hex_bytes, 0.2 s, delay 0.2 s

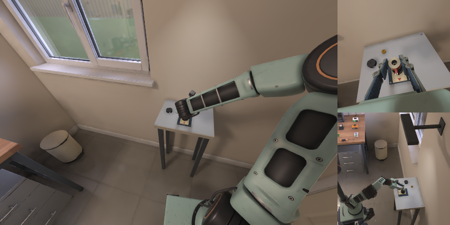R 113 477 544, 17 66 73, 97 0 -23, 39. Base. Camera 585, 0 68 73, 100 0 0

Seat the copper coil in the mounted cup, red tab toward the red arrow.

7D280782A800800800C5D800800800
